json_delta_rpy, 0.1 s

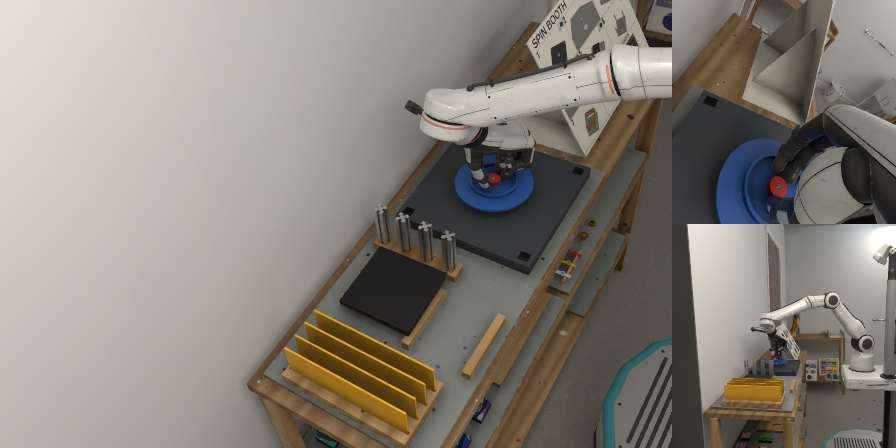R 628 71 87, -1 0 -100, -29 -96 0, 29, tips 19 45 177, 33 98 178, 9 92 178, -14 57 93, -31 56 84. Base. Camera 158 1031 1159, 47 -48 -74, -81 -57 -15

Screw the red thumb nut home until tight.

{"arm": {"position": {"x": -1.0, "y": -0.1, "z": -0.4}, "rotation": {"roll": -0.1, "pitch": 0.1, "yaw": 8.0}, "grip": 0.26}}
